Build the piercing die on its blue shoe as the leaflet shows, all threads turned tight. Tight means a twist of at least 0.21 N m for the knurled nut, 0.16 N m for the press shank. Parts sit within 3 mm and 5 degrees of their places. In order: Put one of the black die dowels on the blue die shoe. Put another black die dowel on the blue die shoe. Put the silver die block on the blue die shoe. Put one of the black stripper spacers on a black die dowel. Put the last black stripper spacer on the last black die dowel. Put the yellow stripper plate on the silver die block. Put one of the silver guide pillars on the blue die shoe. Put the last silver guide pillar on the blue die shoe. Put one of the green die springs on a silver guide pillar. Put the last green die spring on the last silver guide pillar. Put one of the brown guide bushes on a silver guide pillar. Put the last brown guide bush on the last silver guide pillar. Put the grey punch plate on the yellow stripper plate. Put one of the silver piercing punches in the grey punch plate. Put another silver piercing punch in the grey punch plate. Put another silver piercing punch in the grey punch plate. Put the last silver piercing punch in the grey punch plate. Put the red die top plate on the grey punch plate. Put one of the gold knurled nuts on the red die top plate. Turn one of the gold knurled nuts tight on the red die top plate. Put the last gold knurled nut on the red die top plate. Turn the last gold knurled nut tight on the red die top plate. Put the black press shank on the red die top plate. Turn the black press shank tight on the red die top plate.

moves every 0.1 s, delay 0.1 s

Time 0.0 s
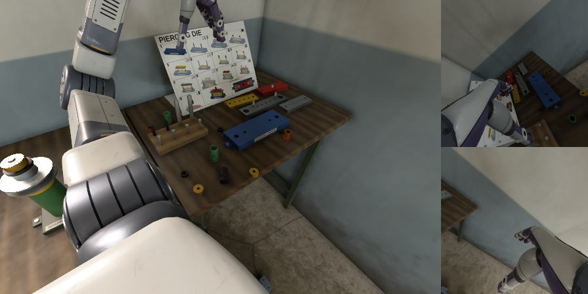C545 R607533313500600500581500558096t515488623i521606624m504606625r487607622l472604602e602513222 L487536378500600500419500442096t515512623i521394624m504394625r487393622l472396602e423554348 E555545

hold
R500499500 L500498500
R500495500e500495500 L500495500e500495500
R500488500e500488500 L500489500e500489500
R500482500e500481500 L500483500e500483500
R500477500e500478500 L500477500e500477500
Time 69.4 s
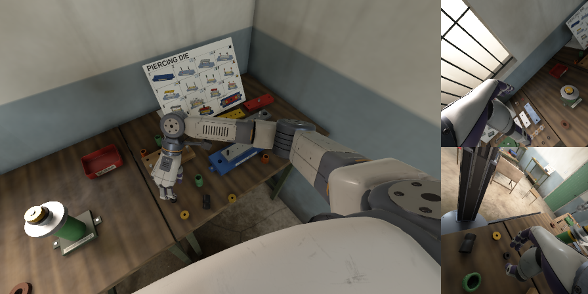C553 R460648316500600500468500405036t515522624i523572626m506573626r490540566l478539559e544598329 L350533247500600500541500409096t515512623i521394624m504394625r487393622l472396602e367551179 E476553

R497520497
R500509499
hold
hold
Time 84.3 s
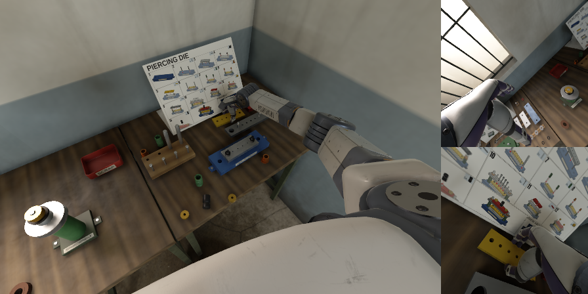C553 R509662416499600500453499589046t515521624i523581625m506581625r490540562l479539556e567594329 L350533247500600500541500409096t515512623i521394624m504394625r487393622l472396602e367551179 E476553

R500482501t504539485m499478494r500500497l500500498
R500469499e513487504
R501455493501499500500
R503449483r499501499l500501499
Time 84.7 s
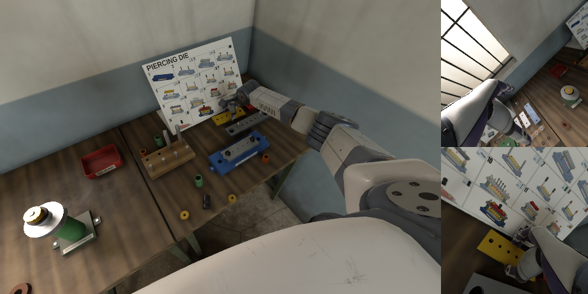C553 R509657415499600500454500589046t515520624i524580626m507580625r491540558l479540553e570592329 L350533247500600500541500409096t515512623i521394624m504394625r487393622l472396602e367551179 E476553

R506458468500497500500
R509472454500497501500
R512484444499496500500r500501499l500501499
R512486443500496501500
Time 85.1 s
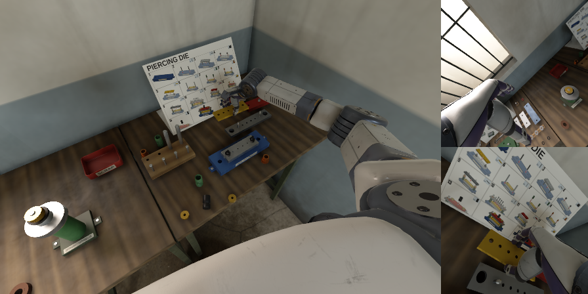C553 R511643405500600501451499587046t515520624i523580626m507580625r490541557l479541552e583587327 L350533247500600500541500409096t515512623i521394624m504394625r487393622l472396602e368552179 E476553

R511487443499496500500
R511488443499496500500r500502499e537484480
R510488443499496500500e534482480
R511490445499496500500e531481480
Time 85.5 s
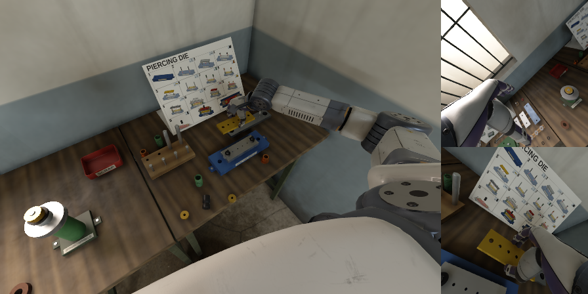C553 R515638383499600501447499585046t515520624i523580626m507580625r490542556l478541551e599583319 L350533247500600500541500409096t515512623i521394624m504394625r487393622l472396602e367552179 E476553

R508498456499497501500e522486484
R506506469500498500500
R503511484500498500500
R501509495
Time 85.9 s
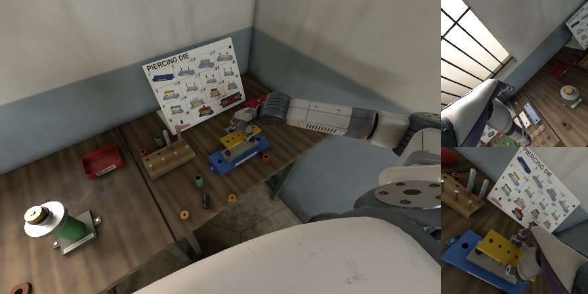C553 R519638366499600501443499582046t515520624i523580626m507580625r490543556l478541551e608578312 L350533247500600500541500409096t515512623i521394624m504394625r487393622l472396602e367552179 E476553

R500506500
R500504500
R500502499
hold
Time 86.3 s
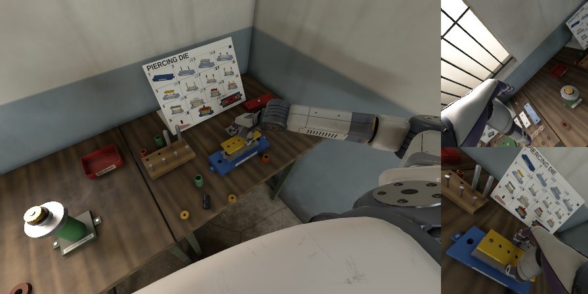C553 R519641364499600500442499582046t515520624i523580626m507580625r490543556l478541551e609578311 L350533247500600500541500409096t515512623i521394624m504394625r487393622l472396602e367552179 E476553

hold
hold
R500498499499501500500
R499498498
R499499498499501500500
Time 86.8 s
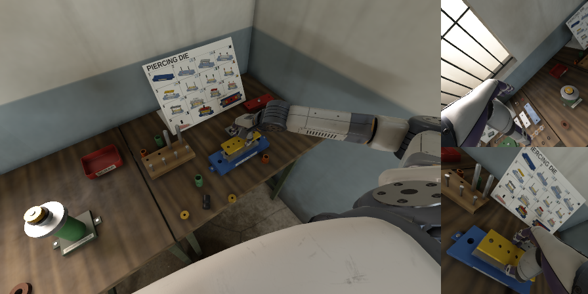C553 R519642364499600500443500582046t515520624i523580626m507580625r490543556l478541551e609579311 L350533247500600500541500409096t515512623i521394624m504394625r487393622l472396602e367552179 E476553

R499502499
R500504499
R500505499
R500504499
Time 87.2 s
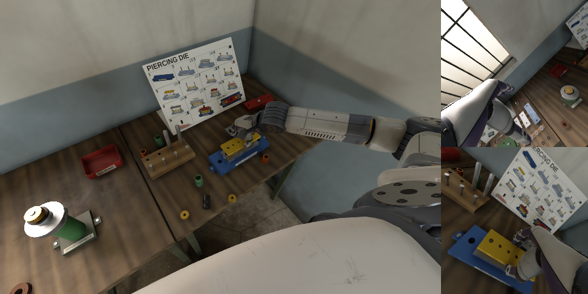C553 R519644364499600499443501582046t515520624i523580626m507580625r490543556l478541551e608580311 L350533247500600500541500409096t515512623i521394624m504394625r487393622l472396602e367552179 E476553

R500504500
R500504500
R499504499
R499504499
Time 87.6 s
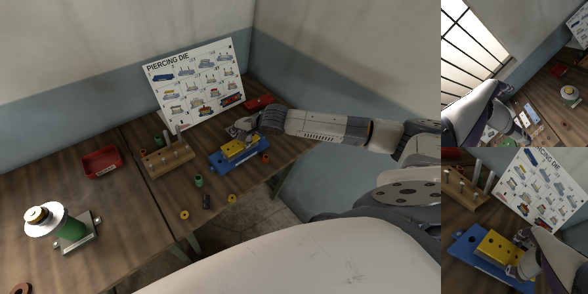C553 R519646364499600499443501582046t515520624i523580626m507580625r490543556l478541551e608581311 L350533247500600500541500409096t515512623i521394624m504394625r487393622l472396602e367552179 E476553

R500503499
R501503500
R501502500
R500503500
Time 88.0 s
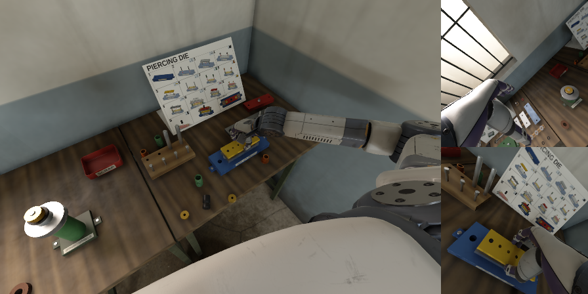C553 R519648364499600499443501582046t515520624i523580626m507580625r490543556l478541551e608581311 L350533247500600500541500409096t515512623i521394624m504394625r487393622l472396602e367552179 E476553

hold
R499500499
hold
hold
R500501499t501522495i499489499m500489498
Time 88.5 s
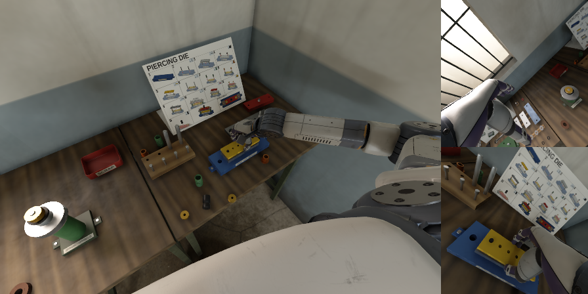C553 R519649364499600499443500582046t515520624i523580626m507580625r490543556l478541551e607582311 L350533247500600500541500409096t515512623i521394624m504394625r487393622l472396602e367552179 E476553

R500500499t501500500i500499500m500499500
Rt500498500i500502500m500502500
Rt500496500i500504500m500504500
Rt500487500i500510500m500510500r500499502l500499501
Rt500484500i500512500m500512500r500497503l500499504
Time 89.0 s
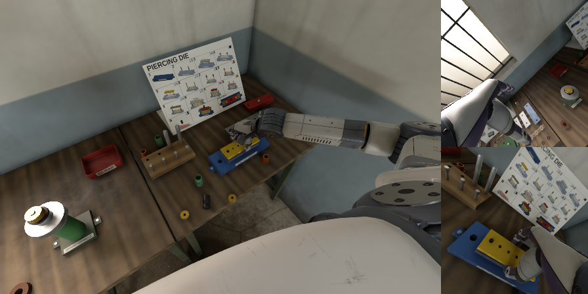C553 R519649364499600499443500582052t515516624i523583626m507583625r490543556l478541551e607582311 L350533247500600500541500409096t515512623i521394624m504394625r487393622l472396602e367552179 E476553

Rt500490500i500505500m500505500r500498506l500499503
Rt500497500i500498500m500498500r500499504l501499505
Rt500501500l501499504
Rr500500502l501499504
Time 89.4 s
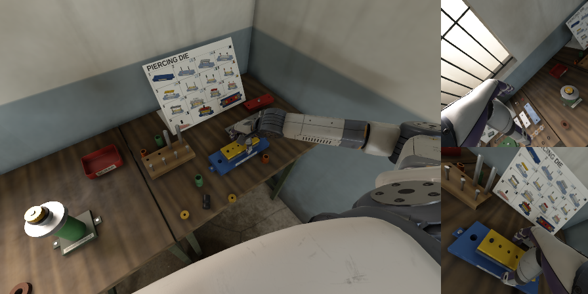C553 R519649364499600499443500582073t515503625i523591626m507591625r490540561l478540555e607582311 L350533247500600500541500409096t515512623i521394624m504394625r487393622l472396602e367552179 E476553

Rr500500502l500500502
Rr500500502
R499491501r500500502l500500501
R496477501r500500502
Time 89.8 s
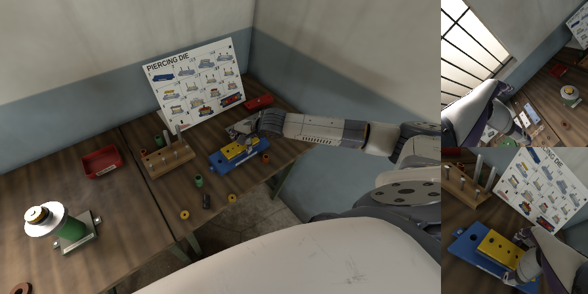C553 R519649364499600499443500582070t515504625i524589626m507589625r490540564l479539559e607582311 L350533247500600500541500409096t515512623i521394624m504394625r487393622l472396602e367552179 E476553

R484467503
R466469505
R450475508
R442480510
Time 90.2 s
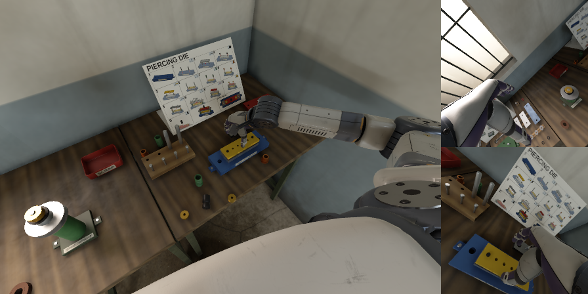C553 R510638366499600499443500582070t515504625i524589626m507589625r490540566l479539560e604582315 L350533248500600500541500409096t515512623i521394624m504394625r487393622l472396602e367552179 E476553

R440483510e447517529
R439484509e443512528
R440483509
R439483509501499500500
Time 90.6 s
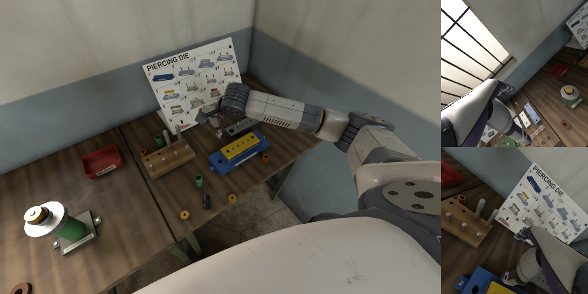C553 R488631369500600499443501582070t515504625i524589626m507589625r490540566l479539560e585589325 L350533247500600500541500409096t515512623i521394624m504394625r487393622l472396602e367552179 E476553

R440484510
R440484509
R449491508
R464503505
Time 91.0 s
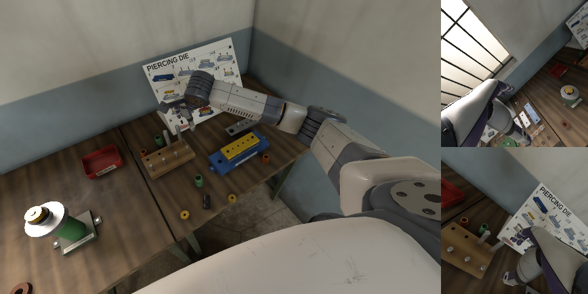C553 R464625372500600499443500582070t515504625i524589626m507589625r490540566l479539560e562591332 L350534247500600500541500409096t515512623i521394624m504394625r487393622l472396602e367552179 E476553

R482511503
R493508501
hold
hold
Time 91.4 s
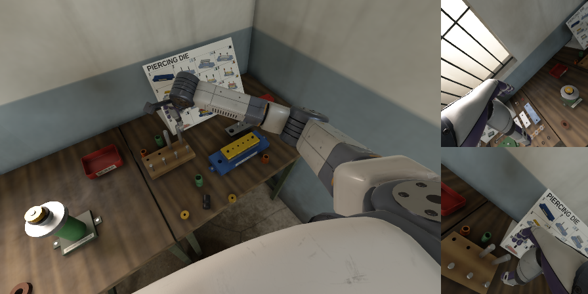C553 R457628374500600499443500582070t515504625i524589626m507589625r490540566l479539560e552591333 L350533247500600500541500409096t515512623i521394624m504394625r487393622l472396602e367552179 E476553

hold
R500513500t500505500i500496500m500494500
R500526500t500511500i500490500m500488500
R501535499t500511500m500488500e501511494
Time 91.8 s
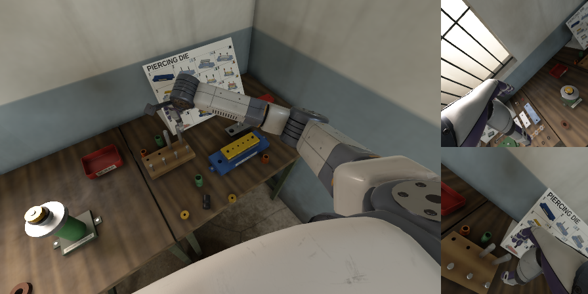C553 R457630374500600500443500582065t515507625i524587626m507586625r490540566l479539560e552592333 L350534247500600500541500409096t515512623i521394624m504394625r487393622l472396602e367552179 E476553

R501532499t500510500i500490500m500488500
R501520500t500509500i500489500m500495500
R500509500t500508500i500494500m500495500
Rt500503500i500496500
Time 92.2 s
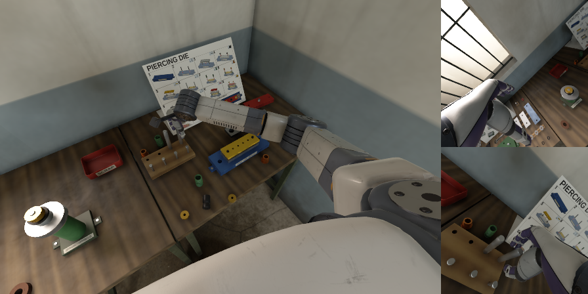C553 R457641373500600500443500582038t515520625i524573626m507573626r490540566l479539560e552596330 L350533247500600500541500409096t515512623i521394624m504394625r487393622l472396602e367552179 E476553

Rt500501499i500497499
Rt500501500i500499500
Rt500505500i500494500m500495500
Rt500504500
Rt500505500i500493500m500494500
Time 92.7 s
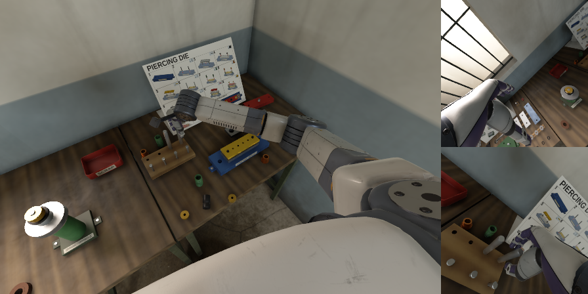C553 R457641373499600500443500582031t515523625i524569626m507569626r490540566l479539560e552596330 L350533247500600500541500409096t515512623i521394624m504394625r487393622l472396602e367552179 E476553

Rt500505500i500493500m500494500
Ri500493500m500494500
Rt499505500i500493500m500494500
Rt499505500i500493500m500494500
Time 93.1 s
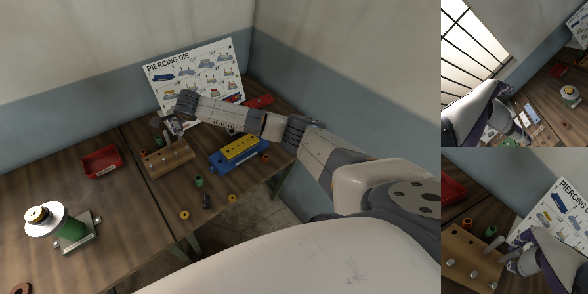C553 R457640373499600500443500582016t516529625i524560626m507561626r490540566l479539560e552596330 L350533247500600500541500409096t515512623i521394624m504394625r487393622l472396602e367552179 E476553

Rt500505500i500493500m500494500
Rt500503499i500497499m500498499
Rt501508497i499496497m499497497r500500499l500500499
Rt501513496i498495497m499495497r500500497l501500497
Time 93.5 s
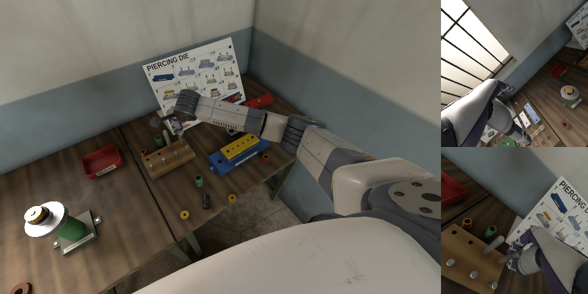C553 R457640374499600500443500582009t515531625i524554627m507557626r490540566l479539560e552596330 L350533247500600500541500409096t515512623i521394624m504394625r487393622l472396602e367552179 E476553

Rt501511497i499497497m500496498
R500492500t502509497r500500497l501501497
R500478500i499496499m500495498r500500497l501500497
R505463500500501500500t501508498l500500498
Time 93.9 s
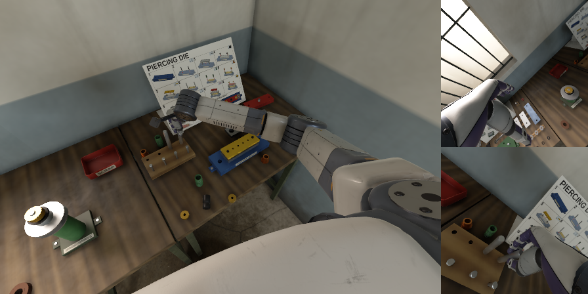C553 R457640373500600500443500582008t515533624i524554625m506558625r490540562l479539557e552596330 L350533247500600500541500409096t515512623i521394624m504394625r487393622l472396602e367552179 E476553

R514453500500504499500t500509498r500500497l500500498
R529458501500507499500t500510497i498494497m499494497l500500498
R544470503500511500500t501512497m499493497r500501497l500501498e534488502
R556487504500513500500t501512496l500501498e544493496
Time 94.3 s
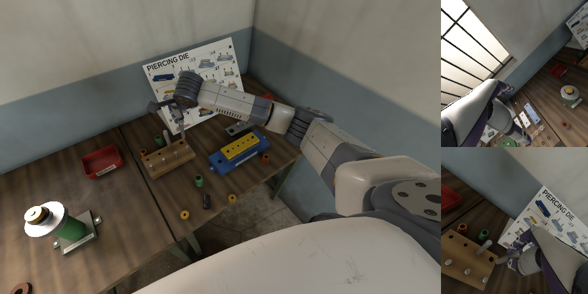C553 R462625374500600500446500584008t515533624i524554626m506558626r491540559l479540554e556591333 L350533247500600500541500409096t515512623i521394624m504394625r487393622l472396602e368552179 E476553

R560494504500515500500i499494498m500493497e547494492
R560496503500515500500r499501499l500501499e546494489
R559496503500515500500l500501499
R560496503499514499500
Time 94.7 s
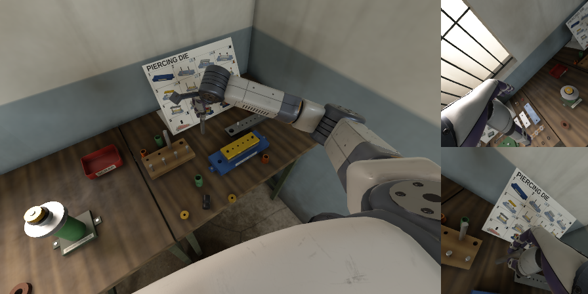C553 R484621375499600500463499593007t515534624i524554625m506557626r490541557l479541552e573588330 L350533247500600500541500409096t515512623i521394624m504394625r487393622l472396602e367552179 E476553

R559496503499514499500r500502499
R559496504500514499500
R559497503500515500500
R560497504500515500500
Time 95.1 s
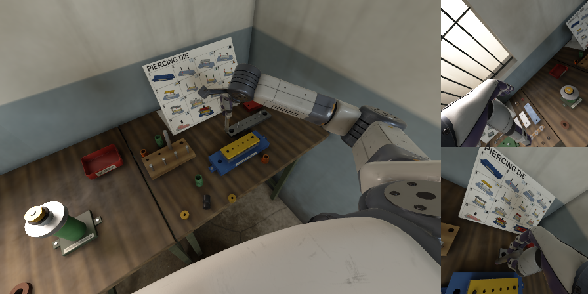C553 R507620377500600500481500598007t515534624i524554625m506557626r490543556l478542551e590585324 L350533247500600500541500409096t515512623i521394624m504394625r487393622l472396602e367552179 E476553

R559498503499515500500e539478479
R555506503500513500500e534479479
R549520503500512499500e528484480
R534531502500508499500
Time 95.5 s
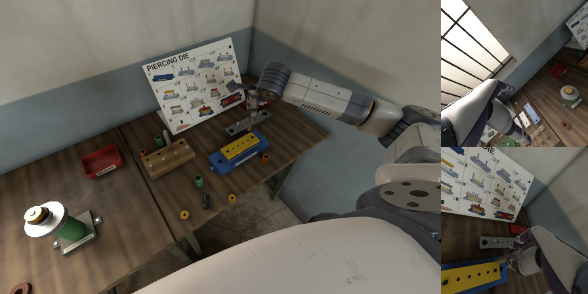C553 R530620378499600500501500600007t515534624i524554625m506557626r490543556l478542551e605577316 L350533247500600500541500409096t515512623i521394624m504394625r487393622l472396602e367552179 E476553

R519534501
R507527500500502500500
R501514500
hold
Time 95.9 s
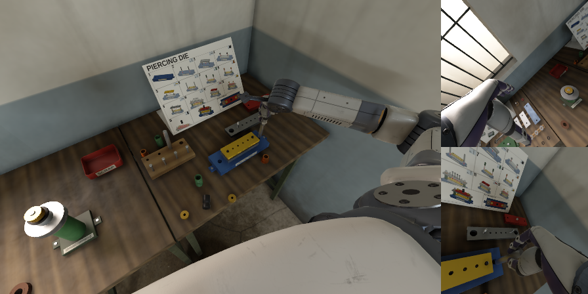C553 R539632379500600500509500600007t515534624i524554625m506557626r490543556l478542551e609576312 L350533247500600500541500409096t515512623i521394624m504394625r487393622l472396602e367552179 E476553

hold
hold
hold
R498500501501500499500
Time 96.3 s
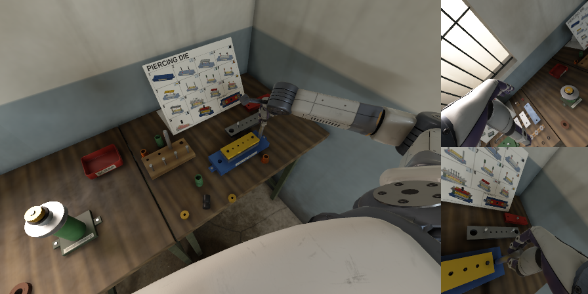C553 R539633379500600500509500600007t515534624i524554625m506557626r490543556l478542551e609577312 L350533247500600500541500409096t515512623i521394624m504394625r487393622l472396602e367552179 E476553

R497501501502500498500
R497503501502500498500
R499504500
R500506500
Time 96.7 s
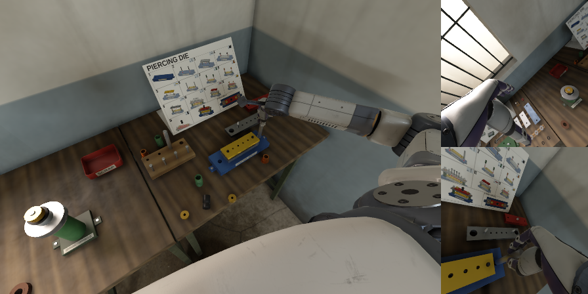C553 R538633379502600502509498600007t515534624i524554625m506557626r490543556l478542551e608578312 L350533247500600500541500409096t515512623i521394624m504394625r487393622l472396602e367552179 E476553

R500506499
R500506499m500492496
R500506499
R500506500
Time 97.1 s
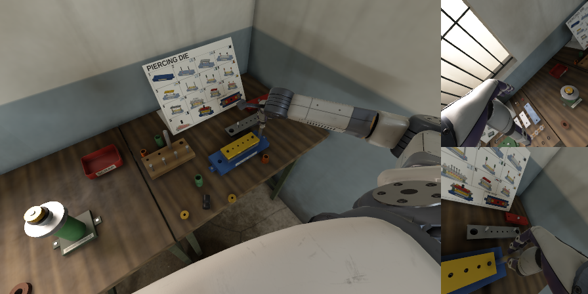C553 R539636379502600502509498600007t515534624i524554625m506557626r490543556l478542551e608579312 L350533247500600500541500409096t515512623i521394624m504394625r487393622l472396602e367552179 E476553

R499505500
R500505500
R500505500
R501505500
